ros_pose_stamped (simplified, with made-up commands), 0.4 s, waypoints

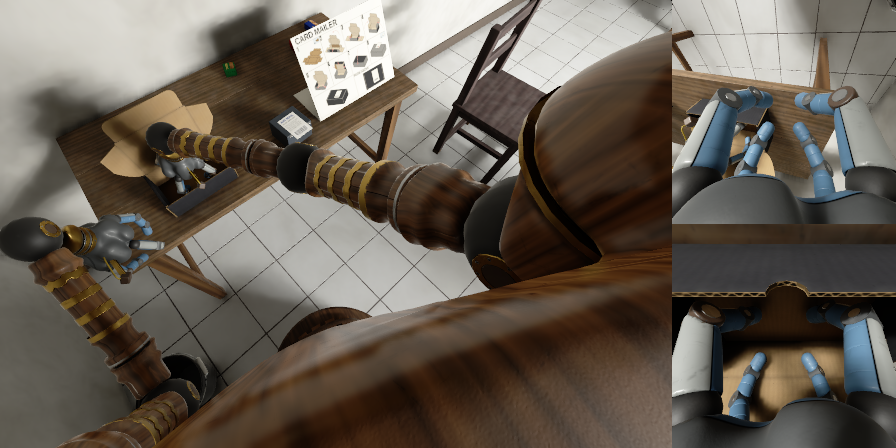R 856 153 840, 37 9 -93, 47 84 27, 90, tips 0 -55 179, 55 0 179, 0 55 179, -55 0 179. L 590 316 935, 26 -19 -95, -80 51 -32, 50, tips 0 35 179, 35 0 179, 0 -35 179, -35 0 179. Base. Camera 91 -26 1682, 37 -20 -91, -47 -88 0
right_pose: {position: {x: 0.8561, y: 0.1534, z: 0.8397}, orientation: {x: 0.264, y: 0.945, z: 0.096, w: 0.167}}
right_gripper: {position: 0.0903}
right_thumb: {thumb_x: 0.0000, thumb_y: -0.0549, thumb_z: 0.1789}
right_index: {index_x: 0.0551, index_y: 0.0001, index_z: 0.1788}
right_middle: {middle_x: 0.0004, middle_y: 0.0549, middle_z: 0.1787}
right_ring: {ring_x: -0.0548, ring_y: -0.0005, ring_z: 0.1790}
left_pose: {position: {x: 0.5899, y: 0.3156, z: 0.9346}, orientation: {x: -0.474, y: 0.865, z: -0.149, w: 0.067}}
left_gripper: {position: 0.0504}
left_thumb: {thumb_x: 0.0000, thumb_y: 0.0350, thumb_z: 0.1788}
left_index: {index_x: 0.0351, index_y: 0.0000, index_z: 0.1791}
left_middle: {middle_x: 0.0005, middle_y: -0.0350, middle_z: 0.1789}
left_ring: {ring_x: -0.0345, ring_y: 0.0000, ring_z: 0.1788}
base: {forward: 0.0000, left: 0.0000, turn_left: 0.000}

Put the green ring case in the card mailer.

right_pose: {position: {x: 0.8534, y: 0.1525, z: 0.8477}, orientation: {x: 0.264, y: 0.946, z: 0.095, w: 0.164}}
right_gripper: {position: 0.0907}
right_thumb: {thumb_x: 0.0000, thumb_y: -0.0553, thumb_z: 0.1789}
right_index: {index_x: 0.0554, index_y: -0.0002, index_z: 0.1787}
right_middle: {middle_x: 0.0004, middle_y: 0.0558, middle_z: 0.1786}
right_ring: {ring_x: -0.0550, ring_y: -0.0004, ring_z: 0.1790}
left_pose: {position: {x: 0.5827, y: 0.3149, z: 0.9366}, orientation: {x: -0.478, y: 0.861, z: -0.159, w: 0.071}}
left_gripper: {position: 0.0565}
left_thumb: {thumb_x: 0.0000, thumb_y: 0.0400, thumb_z: 0.1787}
left_index: {index_x: 0.0401, index_y: 0.0000, index_z: 0.1791}
left_middle: {middle_x: 0.0004, middle_y: -0.0400, middle_z: 0.1789}
left_ring: {ring_x: -0.0400, ring_y: 0.0000, ring_z: 0.1788}
base: {forward: -0.0008, left: 0.0001, turn_left: 0.000}
